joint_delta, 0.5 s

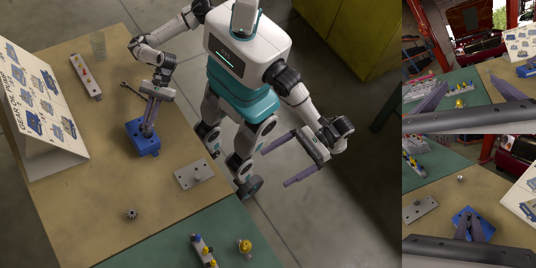R joints 62 20 -51 117 -141 95 43, 532 -5 1092, 64 33 -69, 45 -89 -1, 11. L joints -14 52 80 125 -83 86 -14, 365 474 1262, 94 -21 -28, -26 -96 -13, 128. Torso joints 402. Base. Camera 1066 788 2564, -39 -37 -85, -75 65 6

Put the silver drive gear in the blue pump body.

R485507491504487486501490
